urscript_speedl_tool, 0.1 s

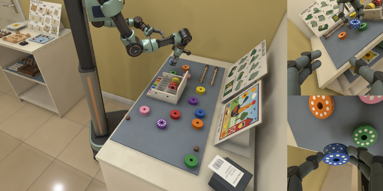R 216 688 1175, -14 92 36, -33 30 -90, 47, tips 0 -31 145, 12 31 146, -12 35 147. L 124 637 1404, 73 37 -58, -67 54 -51, 55, tips 0 37 145, 12 -35 146, -12 -36 147. Base. Camera 782, 0 66 76, 100 0 0

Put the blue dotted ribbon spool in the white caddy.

speedl(in_tool([0.009, 0.082, -0.072, 0.17, 0.46, -0.99]), a=5) # right
rq_move(188) # right
set_thumb([0.000, 0.000, 0.000]) # right
set_index([0.000, 0.000, 0.000]) # right
set_middle([0.000, 0.000, 0.000]) # right
speedl(in_tool([0.000, 0.000, 0.000, 0.00, 0.00, 0.00]), a=5) # left
rq_move(143) # left
set_thumb([0.000, 0.000, 0.000]) # left
set_index([0.000, 0.000, 0.000]) # left
set_middle([0.000, 0.000, 0.000]) # left
set_base([0.000, 0.000, 0.00])
